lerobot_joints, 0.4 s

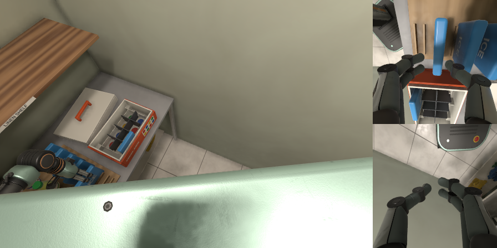R joints -43 0 109 0 -57 -90, 183 -237 854, 15 0 -99, -1 100 0, 12, tips 0 -15 146, 12 14 147, -12 14 147. L joints -30 52 102 51 -69 -112, 274 449 937, -3 -6 -100, 52 85 -6, 37, tips 0 27 145, 12 -27 146, -12 -27 146. Torso joints 945. Base. Camera 112 -4 1686, 44 -4 -90, -10 -100 0
{"right_j1.pos": -43.3, "right_j2.pos": 0.2, "right_j3.pos": 109.4, "right_j4.pos": 0.4, "right_j5.pos": -57.5, "right_j6.pos": -90.3, "right_grip.pos": 9, "right_thumb_x.pos": 0.0, "right_thumb_y.pos": -15.1, "right_thumb_z.pos": 145.6, "right_index_x.pos": 11.5, "right_index_y.pos": 13.7, "right_index_z.pos": 146.7, "right_middle_x.pos": -11.5, "right_middle_y.pos": 13.7, "right_middle_z.pos": 146.7, "left_j1.pos": -30.2, "left_j2.pos": 52.2, "left_j3.pos": 102.2, "left_j4.pos": 51.2, "left_j5.pos": -68.6, "left_j6.pos": -112.2, "left_grip.pos": 29, "left_thumb_x.pos": 0.0, "left_thumb_y.pos": 27.4, "left_thumb_z.pos": 145.5, "left_index_x.pos": 11.5, "left_index_y.pos": -26.6, "left_index_z.pos": 146.2, "left_middle_x.pos": -11.5, "left_middle_y.pos": -26.6, "left_middle_z.pos": 146.2, "t1.pos": 945.0, "forward.pos": 0.0, "left.pos": 0.0, "turn_left.pos": 0.0}

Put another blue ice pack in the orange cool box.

{"right_j1.pos": -43.4, "right_j2.pos": 0.2, "right_j3.pos": 109.4, "right_j4.pos": 0.4, "right_j5.pos": -57.5, "right_j6.pos": -90.3, "right_grip.pos": 9, "right_thumb_x.pos": 0.0, "right_thumb_y.pos": -14.7, "right_thumb_z.pos": 145.8, "right_index_x.pos": 11.5, "right_index_y.pos": 14.1, "right_index_z.pos": 147.0, "right_middle_x.pos": -11.5, "right_middle_y.pos": 14.1, "right_middle_z.pos": 147.0, "left_j1.pos": -32.7, "left_j2.pos": 54.8, "left_j3.pos": 101.6, "left_j4.pos": 53.0, "left_j5.pos": -65.9, "left_j6.pos": -112.1, "left_grip.pos": 29, "left_thumb_x.pos": 0.0, "left_thumb_y.pos": 27.1, "left_thumb_z.pos": 145.5, "left_index_x.pos": 11.5, "left_index_y.pos": -26.0, "left_index_z.pos": 146.1, "left_middle_x.pos": -11.5, "left_middle_y.pos": -26.0, "left_middle_z.pos": 146.1, "t1.pos": 945.0, "forward.pos": 0.0, "left.pos": 0.0, "turn_left.pos": 0.0}
